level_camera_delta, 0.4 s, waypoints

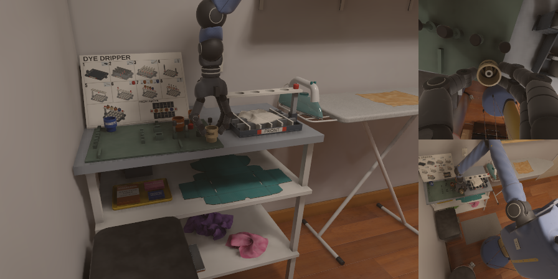R 6 346 910, 1 100 0, 91 0 42, 36, tips 0 -30 176, 15 29 178, -15 28 178. Base. Camera 402, 0 39 92, 100 0 0

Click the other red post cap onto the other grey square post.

R500500501500500500499t500499500i500501500m500501500
